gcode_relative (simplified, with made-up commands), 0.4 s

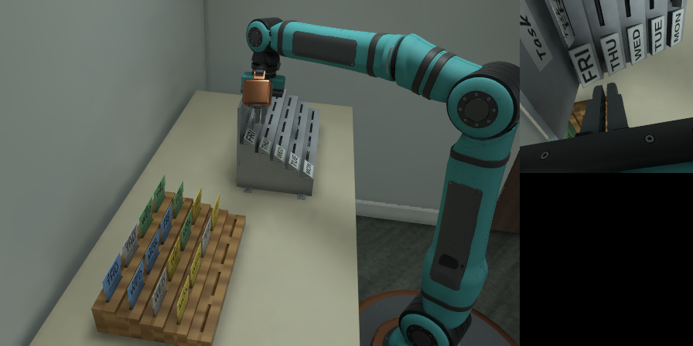R 550 -346 230, 2 13 -99, -100 6 -1, 4. Base. Camera 473 739 812, 5 -82 -58, -99 -9 4

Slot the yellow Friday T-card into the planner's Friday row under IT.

G91 G1 X20.8 Y77.0 Z-6.8 A0.1 B0.5 C0.0 S7.2
